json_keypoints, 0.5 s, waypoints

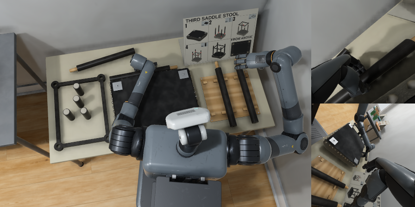R 501 -296 370, 37 -6 -93, -1 100 -7, 96, tips 17 -13 122, 29 106 123, 6 107 125, -18 107 121. L 596 231 24, -29 -7 -95, -92 -25 30, 32, tips 17 -23 124, 26 -71 124, 6 -71 125, -15 -71 121. Base. Camera -149 85 1550, 34 3 -94, 8 -100 0
{"right": {"points": [456.8, -288.5, 481.0, 501.8, -353.4, 373.6, 500.9, -237.7, 366.0], "thumb": [16.8, -12.7, 121.9], "index": [29.1, 106.0, 123.5], "middle": [5.6, 107.0, 124.6], "ring": [-18.0, 106.8, 121.1]}, "left": {"points": [630.2, 239.6, 138.9, 571.8, 224.3, 32.1, 619.5, 237.3, 16.6], "thumb": [17.3, -22.7, 123.6], "index": [25.7, -70.8, 124.5], "middle": [5.6, -71.2, 124.5], "ring": [-14.7, -70.6, 121.0]}, "base": [0.0, 0.0, 0.000]}

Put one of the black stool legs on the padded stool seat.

{"right": {"points": [456.3, -288.7, 481.2, 501.4, -353.6, 373.9, 500.5, -237.8, 366.2], "index": [29.1, 105.9, 123.5]}, "left": {"points": [630.7, 239.9, 175.3, 579.3, 226.4, 66.1, 613.3, 235.6, 55.2], "thumb": [19.2, -47.2, 116.6], "index": [24.7, -56.9, 120.8], "middle": [5.6, -63.6, 122.4], "ring": [-14.7, -66.3, 120.4]}}
